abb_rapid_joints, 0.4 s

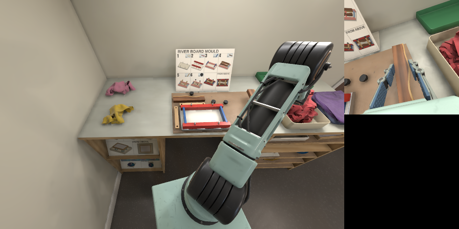R joints 52 52 -19 85 -93 -43 -112, 461 -572 91, 68 -20 -71, -28 -96 1, 47. Torso joints 378. Base. Camera -6 116 670, 62 -15 -77, -24 -97 0
MoveAbsJ [52.3,52.0,-19.0,85.4,-93.2,-43.4,-112.4], vmax, fine, tool0;
g_MoveTo 46.8;
Set_torso [378.3];
Set_base [0.0,0.0,0.0];

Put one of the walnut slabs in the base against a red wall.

MoveAbsJ [37.2,37.6,-20.5,110.3,-61.3,-24.3,-125.0], vmax, fine, tool0;
g_MoveTo 36.1;
Set_base [0.0,0.1,0.0];
